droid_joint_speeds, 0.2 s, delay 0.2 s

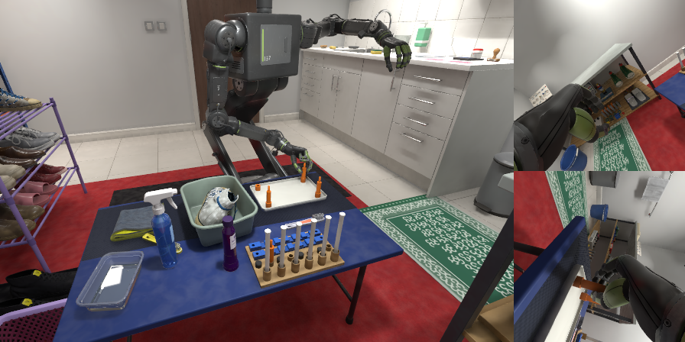R joints -11 6 -67 77 -86 -50 31, 263 45 66, 77 -35 -53, 43 90 3, 13, tips 15 32 125, 24 61 125, 7 60 125, -10 42 58, -22 42 52. L joints 73 113 -75 121 119 -29 -28, 394 412 499, 36 -14 -92, -85 35 -39, 30, tips 15 -24 124, 21 -69 126, 4 -70 125, -13 -71 121, -27 -72 110. Torso joints 307. Base. Camera 980 -777 631, -70 54 -47, 61 79 0

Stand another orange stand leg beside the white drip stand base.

[0.00, 0.00, 0.00, 0.00, 0.00, 0.00, 0.00, 0.87, -0.002, -0.039, 0.008, 0.008, 0.029, 0.008, 0.005, 0.014, 0.003, 0.000, 0.000, 0.000, 0.000, 0.000, 0.000, 0.00, 0.00, 0.00, 0.00, 0.00, 0.00, 0.00, 0.68, 0.000, 0.000, 0.000, 0.000, 0.000, 0.000, 0.000, 0.000, 0.000, 0.000, 0.000, 0.000, 0.000, 0.000, 0.000, 0.000, 0.000, 0.000, 0.00]
